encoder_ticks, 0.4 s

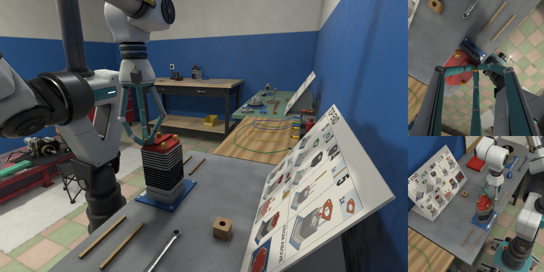R joints 142 34 -102 131 -52 79 80, 267 -44 185, 0 0 -100, -99 -16 0, 8, tips 0 -11 198, 9 5 199, -9 6 199. Torso joints 259. Camera 611 -451 392, -37 86 -36, 92 39 -2
3663,2437,887,3540,1452,2942,2955,8,0,-11,198,9,5,199,-9,6,199,259

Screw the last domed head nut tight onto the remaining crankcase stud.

3777,2425,767,3545,1508,2868,3464,0,0,0,194,-8,-3,192,6,-5,192,259
